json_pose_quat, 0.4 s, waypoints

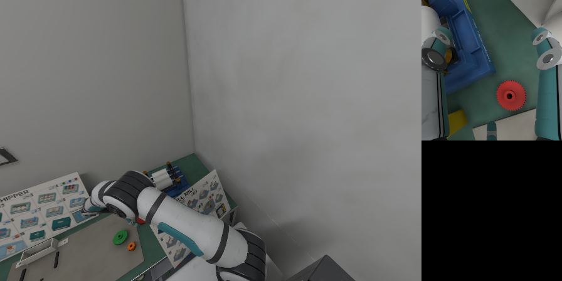R 582 239 106, 6 -62 -79, -10 78 -62, 158, tips 0 -91 146, 86 -28 146, 53 73 146, -53 73 147, -86 -28 146. Base. Camera 16 142 905, 67 -44 -60, -55 -83 0
{"arm": {"position": [0.582, 0.239, 0.106], "rotation": [0.010, -0.057, 0.943, -0.327], "gripper": 0.158, "thumb": [0.000, -0.091, 0.146], "index": [0.086, -0.028, 0.146], "middle": [0.053, 0.073, 0.146], "ring": [-0.053, 0.073, 0.147], "little": [-0.086, -0.028, 0.146]}, "base": [0.000, 0.000, 0.000]}

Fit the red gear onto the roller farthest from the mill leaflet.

{"arm": {"position": [0.583, 0.240, 0.111], "rotation": [0.026, -0.077, 0.937, -0.340], "gripper": 0.137, "thumb": [0.000, -0.075, 0.147], "index": [0.072, -0.023, 0.147], "middle": [0.045, 0.061, 0.147], "ring": [-0.044, 0.062, 0.147], "little": [-0.072, -0.023, 0.147]}}
